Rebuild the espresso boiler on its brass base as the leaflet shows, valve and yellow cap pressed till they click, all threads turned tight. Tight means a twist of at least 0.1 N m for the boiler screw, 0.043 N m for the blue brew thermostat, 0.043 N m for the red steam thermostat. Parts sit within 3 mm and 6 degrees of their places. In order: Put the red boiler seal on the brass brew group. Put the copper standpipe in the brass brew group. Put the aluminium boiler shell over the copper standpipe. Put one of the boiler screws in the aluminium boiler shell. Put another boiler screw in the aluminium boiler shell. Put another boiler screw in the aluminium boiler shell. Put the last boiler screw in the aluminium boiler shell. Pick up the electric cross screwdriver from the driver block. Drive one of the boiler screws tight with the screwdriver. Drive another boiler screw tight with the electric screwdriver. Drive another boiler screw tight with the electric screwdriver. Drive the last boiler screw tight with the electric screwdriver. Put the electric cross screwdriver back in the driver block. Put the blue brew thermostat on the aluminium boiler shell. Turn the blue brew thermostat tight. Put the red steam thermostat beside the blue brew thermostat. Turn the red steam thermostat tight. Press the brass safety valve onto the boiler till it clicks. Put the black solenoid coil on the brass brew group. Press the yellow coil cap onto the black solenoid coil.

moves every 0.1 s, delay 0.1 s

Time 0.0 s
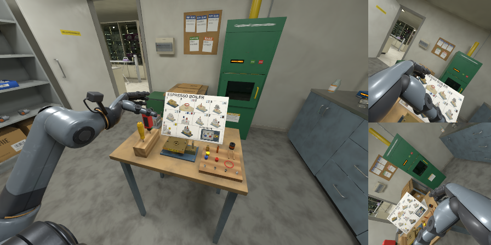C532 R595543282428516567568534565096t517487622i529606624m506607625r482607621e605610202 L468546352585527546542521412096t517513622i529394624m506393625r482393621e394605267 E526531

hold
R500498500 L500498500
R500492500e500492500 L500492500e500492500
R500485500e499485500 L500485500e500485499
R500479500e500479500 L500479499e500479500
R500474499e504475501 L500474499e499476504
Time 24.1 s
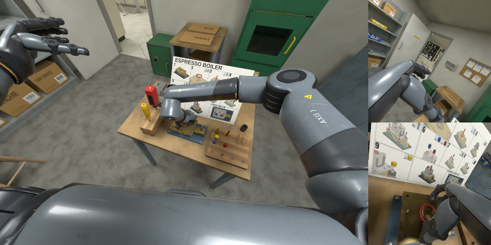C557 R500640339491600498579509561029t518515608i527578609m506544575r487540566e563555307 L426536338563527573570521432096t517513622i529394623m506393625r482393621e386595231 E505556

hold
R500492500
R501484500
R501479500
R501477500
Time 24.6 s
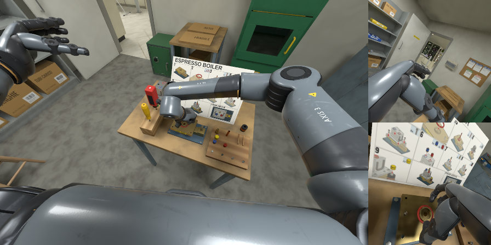C557 R500636339491600498579509561029t518515608i527578609m506544575r487540566e564553307 L426536338563527573570521432096t517513622i529394623m506393625r482393621e386595231 E505556

R501478500
R501482500
R500490501
R500497500
hold
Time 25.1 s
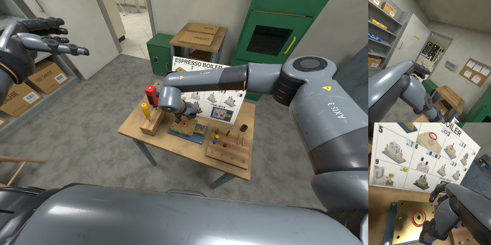C557 R500627340491600498579509561029t518515608i527578609m506544575r487540566e566548307 L426536338563527573570521432096t517513622i529394623m506393625r482393621e386595231 E505556

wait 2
Rt499498503i500503505
Rt500492511i501511513
Rt499481514i501521514
Rt500475510i502522508
Rt500481504i501514502
hold
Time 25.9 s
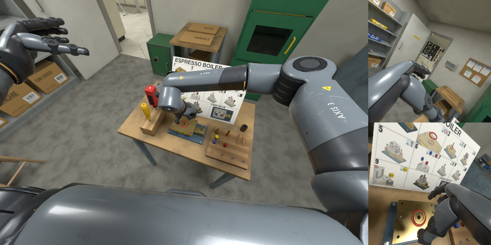C557 R500627340491600498579509561058t517498623i528600624m506544575r487540566e566548307 L426536338563527573570521432096t517513622i529394623m506393625r482393621e386595231 E505556

Rt500497499i500501500
hold
R502499500t500502500i499493501
R510496500502500503500t500508501i499488501
R520493501504499506500t500513502i499485501
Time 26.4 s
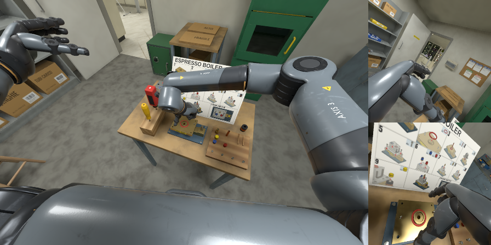C557 R500627340491600498579509561069t517488622i529603624m506544575r487540566e566548307 L426536338563527573570521432096t517513622i529394623m506393625r482393621e386595231 E505556

R531490501506498511500t500516501i499488500
R540488500509497515500t500514501i499488500
R548489497511497519500t500512500i499489500
R553492494512497523500t500513500i499488500
R554495490513496525500t500511500i499488500
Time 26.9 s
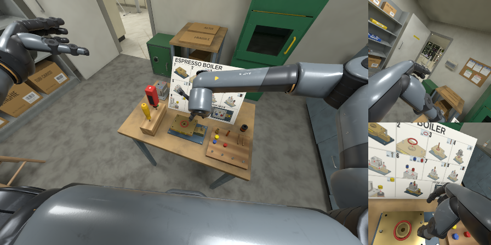C557 R518622340468594511573517566039t517508624i527582625m506544575r487540566e594542295 L426536338563527573570521432096t517513622i529394623m506393625r482393621e386595231 E505556

R555499487513496524500t500509500i499489500
R554501485512497522500t500507500i500495500
R554503484510498520500t500508500i500496500
R550506483505498512500t500501499i499494499m500500499
R547508481502499505500t500500499i500498500m500499500
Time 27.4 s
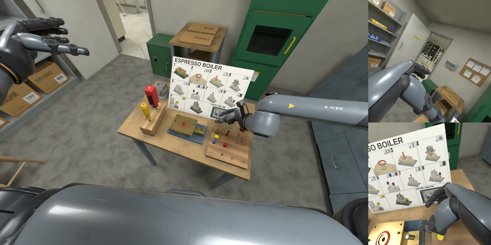C557 R546620334432568527559529576018t517522624i526569625m506544575r487540566e623538254 L426536338563527573570521432096t517513622i529394623m506393625r482393621e386595231 E505556

R540510482t500501500i500499500m500500501
R532514482t500506499i500497499m500500499r500500499
R522517485t500501500i500501500m500501500r500500501
R512518491t500501500
R503517497m500500501r500500501
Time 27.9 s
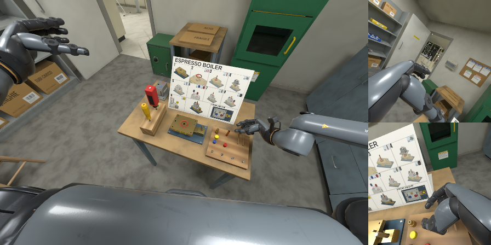C557 R566627324428564528557530577012t517526623i525564624m506544574r487540566e625533237 L426536338563527573570521432096t517513622i529394623m506393625r482393621e386595231 E505556

R497514501
hold
hold
R500500499
hold
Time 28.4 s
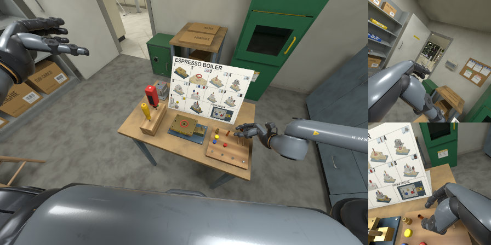C557 R566632323428564528556530577014t517525623i525567625m506544575r487540567e626536239 L426536338563527573570521432096t517513622i529394623m506393625r482393621e386595231 E505556

hold
R496505503
R491510505
R488512506
R488512506
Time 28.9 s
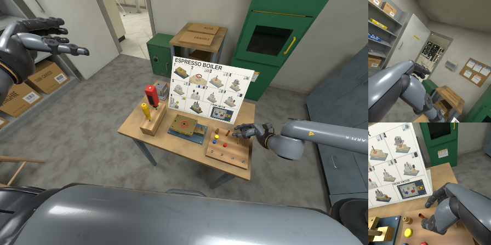C557 R564635325428564528557530577014t517525623i525567625m506544575r487540567e626539242 L426536338563527573570521432096t517513622i529394623m506393625r482393621e386595231 E505556

R490510504e500515509
R493507503e501512503
R496504501
hold
hold
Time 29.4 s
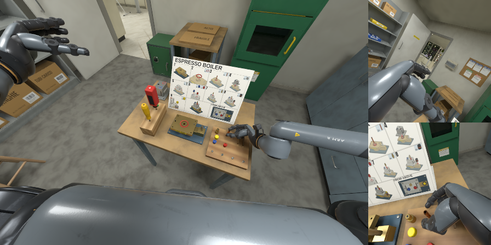C557 R559640327429564528557530577014t517525623i525567625m506544575r487540567e626545246 L426536338563527573570521432096t517513622i529394623m506393625r482393621e386595231 E505556

hold
Rt500505500i500495500
hold
Ri500495500
Rt500503500i500495500
Rt500503500i500495500
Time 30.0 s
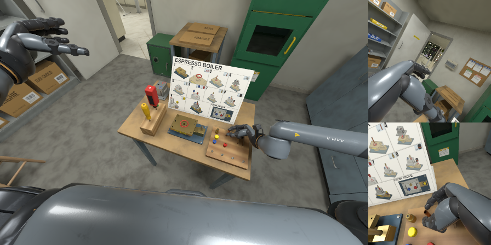C557 R559640327429564528557530577007t517530623i525562625m506544575r487540567e626545246 L426536338563527573570521432096t517513622i529394623m506393625r482393621e386595231 E505556

Rt500503500i500495500
Rt500503500i500495500
Rt500504500i500495500
Ri500494500
Rt500502499i499496498m500500499r500500499
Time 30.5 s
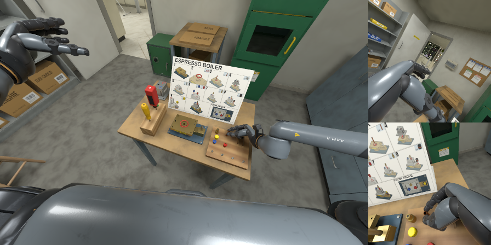C557 R559639327429564528557530577000t517533624i524556626m506544575r487540567e626545246 L426536338563527573570521432096t517513622i529394623m506393625r482393621e386595231 E505556

Rt501507498i499492496m500500497r500500497
Rt502513496i499488494
Rm500500497r500500497
Rt502513496i499488495m500500497r500500497
Rm500500497r500500497
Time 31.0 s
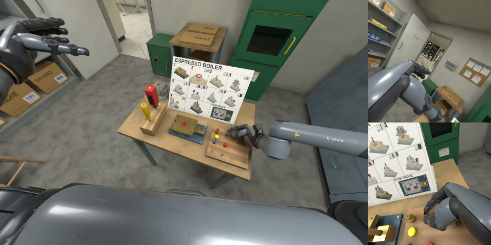C557 R559639327429564528557530577000t516534623i524554625m506544572r487540564e626545246 L426536338563527573570521432096t517513622i529394623m506393625r482393621e386595231 E505556

Rt503512496m500500497r500500497
Rm500500497r500500497
R500494501
R500482501m500500497r500501497
R495471508500499500500
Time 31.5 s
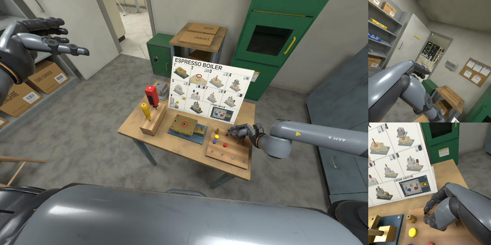C557 R559637327429564528557530577000t515535623i524554625m506544567r487540559e626544246 L426536338563527573570521432096t517513622i529394623m506393625r482393621e386595231 E505556

R487466519500497500500t504511497i499487495m500500497
R477467529500494500500r500501499
R467471535500492500500
R456478530500491501500
R446486517500491501500
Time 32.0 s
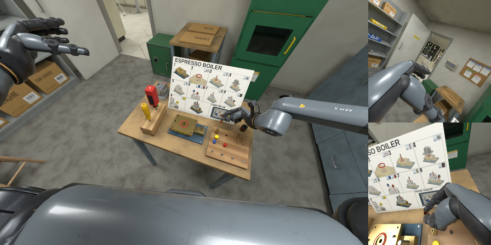C557 R547621340426564521549530582000t516535623i524554625m506544564r487542557e624539253 L426536338563527573570521432096t517513622i529394623m506393625r482393621e386595231 E505556

R441492506500491500500e485509540
R438496499500491500500
R441499497500491500500
R447502497500492500500
R455504497501494500500
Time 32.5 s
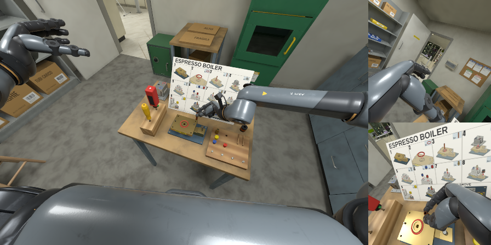C557 R514618341424564507534531589000t516535623i524554625m506544564r487542557e615546274 L426537338563527573570521432096t517513622i529394623m506393625r482393621e387595231 E505556

R464507497501496500500e479513524
R476511498e484512517
R489513499
R497511499
R501505500
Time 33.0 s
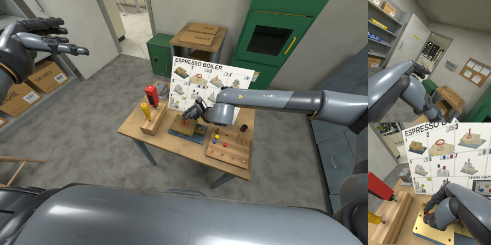C557 R500623340423564504530530591000t516535623i524554625m506544564r487542557e607553285 L426536338563527573570521432096t517513622i529394623m506393625r482393621e386595231 E505556

hold
hold
hold
R500501500
R502503500
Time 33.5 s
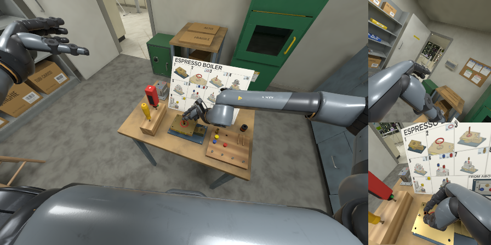C557 R500624340423564504530530591000t516535623i524554625m506544564r487542557e606554285 L426536338563527573570521432096t517513622i529394623m506393625r482393621e386595231 E505556

R503505501
R503505501
R502504501
R501503501
R500503500t505512496m500501499
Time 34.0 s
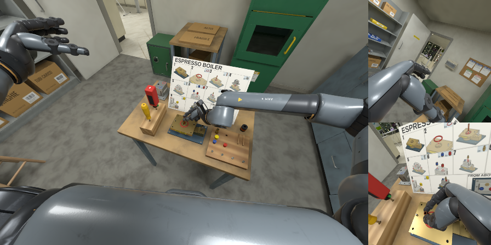C557 R502626341423564504530530591000t516535623i524554625m506544564r487542557e606555285 L426536338563527573570521432096t517513622i529394623m506393625r482393621e386595231 E505556

hold
R500501500
R500501500
R500502500
R500502500
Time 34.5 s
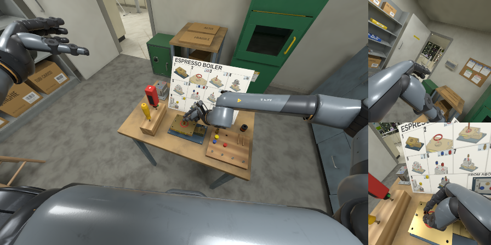C557 R501627341423564504530530591000t517535623i524554625m506545563r487542557e606556285 L426536338563527573570521432096t517513622i529394623m506393625r482393621e386595231 E505556

R500503500
R500505499
R500500500
hold
R500499500
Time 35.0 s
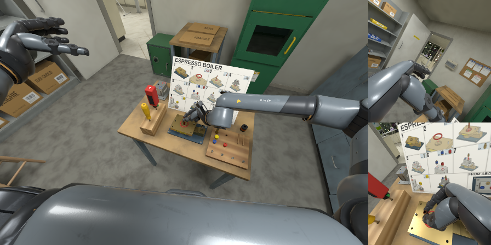C557 R501628341423564504530530591000t518534623i524554625m506545563r487542557e606556285 L426536338563527573570521432096t517513622i529394623m506393625r482393621e386595231 E505556

hold
Rt502512496i499487494
R500499500
R500498500
R500494500
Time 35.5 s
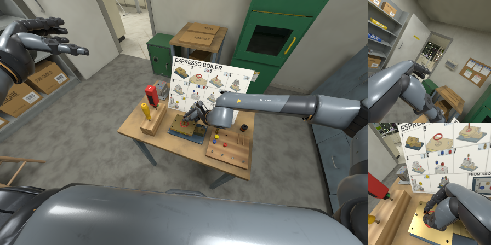C557 R501627341423564504530530591000t517535623i524554625m506545563r487542557e606556285 L426536338563527573570521432096t517513622i529394623m506393625r482393621e386595231 E505556

R500492500
hold
R500500500
hold
hold
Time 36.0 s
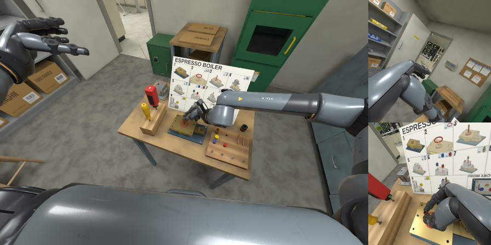C557 R501626341423564504530530591000t517535623i524554625m506545563r487542557e607555285 L426536338563527573570521432096t517513622i529394623m506393625r482393621e386595231 E505556

hold
hold
R500502499
R500504499
R500504499
R500503500
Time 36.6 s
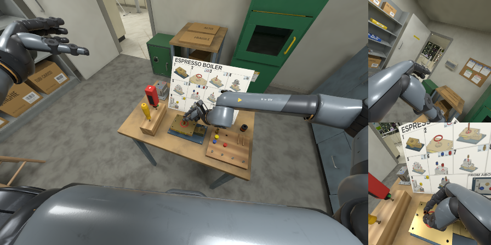C557 R501627341423564504530530591000t517535623i524554625m506545563r487542557e606556285 L426536338563527573570521432096t517513622i529394623m506393625r482393621e386595231 E505556

R500502500
R500502500
hold
R501501500
R501501500
